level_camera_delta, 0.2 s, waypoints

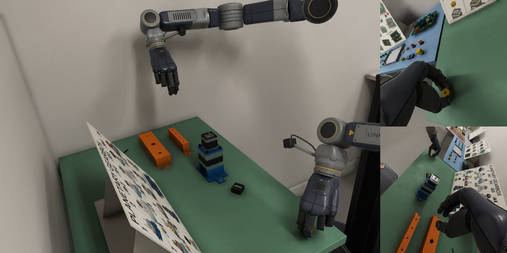R -97 370 966, 0 100 0, 36 0 -93, 14, tips 15 32 124, 23 61 126, 6 61 125, -10 40 66, -22 39 60. L 239 591 539, 0 100 0, 56 0 83, 14, tips 15 -29 125, 24 -57 125, 7 -60 126, -10 -40 62, -21 -39 56. Base. Camera 607, -4 47 88, 100 9 0

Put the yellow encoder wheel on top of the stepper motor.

R500500500500500500501t500500500r500500500l500500500 L500499500500500500486t500493498i499501500m499504498r500500499l500499498 B500500500
